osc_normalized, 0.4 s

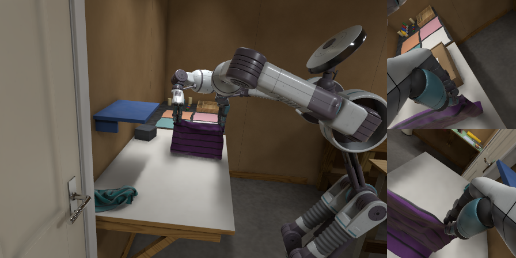R 793 -254 1064, 0 6 -100, 0 100 6, 0, tips 21 46 155, 31 63 155, 5 58 153. L 542 -257 1065, 0 7 -100, 1 100 7, 0, tips 21 -47 154, 30 -64 155, 6 -59 154. Base. Camera 635 1224 1509, 4 -95 -32, -100 -7 7

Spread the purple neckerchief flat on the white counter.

[-0.002, 0.202, -0.181, 0.043, -0.004, 0.002, 1.00, 0.000, 0.000, 0.000, 0.000, 0.000, 0.000, 0.000, 0.000, 0.000, 0.004, 0.207, -0.180, 0.057, 0.000, -0.002, 1.00, 0.000, 0.000, 0.000, 0.000, 0.000, 0.000, 0.000, 0.000, 0.000, 0.000, 0.000, 0.000]
